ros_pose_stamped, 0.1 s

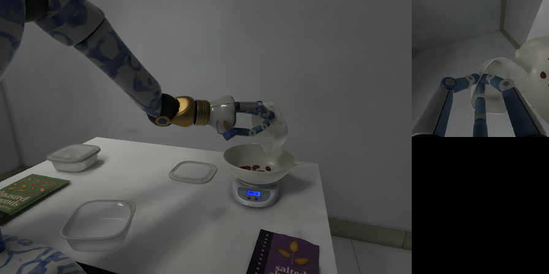R 390 543 214, 88 46 -12, -39 57 -72, 0, tips 0 -10 145, 6 3 146, -5 3 145. Camera 441 -101 385, -29 90 -33, 95 31 0
pose: {position: {x: 0.3900, y: 0.5427, z: 0.2143}, orientation: {x: -0.451, y: 0.596, z: -0.111, w: 0.655}}
gripper: {position: 0.0000}
thumb: {thumb_x: 0.0000, thumb_y: -0.0101, thumb_z: 0.1454}
index: {index_x: 0.0056, index_y: 0.0027, index_z: 0.1457}
middle: {middle_x: -0.0052, middle_y: 0.0029, middle_z: 0.1454}

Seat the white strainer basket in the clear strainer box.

pose: {position: {x: 0.3939, y: 0.5371, z: 0.2330}, orientation: {x: -0.507, y: 0.636, z: -0.090, w: 0.574}}
gripper: {position: 0.0066}
thumb: {thumb_x: 0.0000, thumb_y: 0.0035, thumb_z: 0.1376}
index: {index_x: -0.0134, index_y: -0.0072, index_z: 0.1319}
middle: {middle_x: 0.0125, middle_y: -0.0073, middle_z: 0.1318}
